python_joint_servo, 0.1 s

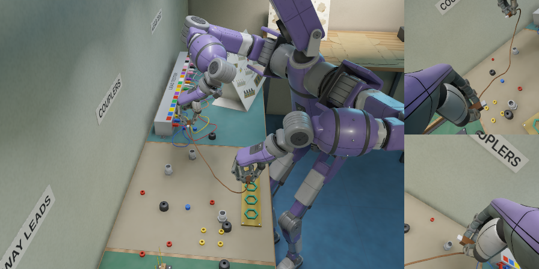R joints 138 29 -100 112 76 -105 120, 498 -101 279, 1 -2 -100, 74 -67 2, 8, tips 15 35 124, 24 57 125, 7 58 125, -10 43 56. L joints 150 67 -117 109 107 -53 -6, 501 228 276, 1 0 -100, -72 69 -1, 8, tips 15 -35 124, 24 -58 125, 6 -58 125, -10 -43 55. Torso joints 429. Base. Camera 991 750 966, -43 -67 -60, -84 55 -1
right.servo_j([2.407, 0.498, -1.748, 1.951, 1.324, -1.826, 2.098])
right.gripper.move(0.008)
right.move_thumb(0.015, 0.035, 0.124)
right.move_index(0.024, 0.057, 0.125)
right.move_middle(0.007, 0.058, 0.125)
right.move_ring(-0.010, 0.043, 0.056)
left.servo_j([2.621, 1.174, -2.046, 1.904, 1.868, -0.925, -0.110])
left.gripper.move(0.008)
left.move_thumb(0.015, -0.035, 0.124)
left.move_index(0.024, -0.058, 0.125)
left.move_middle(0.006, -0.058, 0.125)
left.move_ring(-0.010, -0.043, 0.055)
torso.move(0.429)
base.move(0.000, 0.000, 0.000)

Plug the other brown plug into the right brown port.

right.servo_j([2.426, 0.497, -1.779, 1.955, 1.350, -1.825, 2.146])
right.gripper.move(0.000)
right.move_thumb(0.017, 0.047, 0.119)
right.move_index(0.023, 0.050, 0.123)
right.move_middle(0.006, 0.053, 0.123)
right.move_ring(-0.010, 0.042, 0.056)
left.servo_j([2.617, 1.184, -2.049, 1.926, 1.868, -0.921, -0.113])
left.gripper.move(0.000)
left.move_thumb(0.017, -0.050, 0.119)
left.move_index(0.022, -0.049, 0.122)
left.move_middle(0.006, -0.050, 0.121)
left.move_ring(-0.010, -0.042, 0.056)
